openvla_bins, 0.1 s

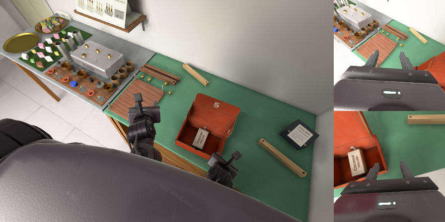R 261 221 694, 43 -2 90, 75 57 -34, 60. L -84 -28 630, -5 -44 89, 100 -5 3, 60. Base. Camera 826, 0 -51 -86

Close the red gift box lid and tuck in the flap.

129 127 129 127 124 119 46 132 134 129 127 133 137 172 128 128 128
